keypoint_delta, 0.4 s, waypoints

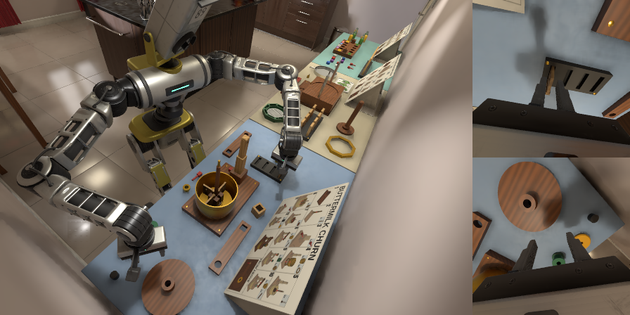R -168 699 221, 0 100 0, -95 0 -31, 58. L 286 733 607, 13 97 19, -83 0 56, 20. Base. Camera 1581, 9 74 66, 99 -12 0

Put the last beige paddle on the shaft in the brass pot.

R500500500 L502513503516500488484500510 B500500500
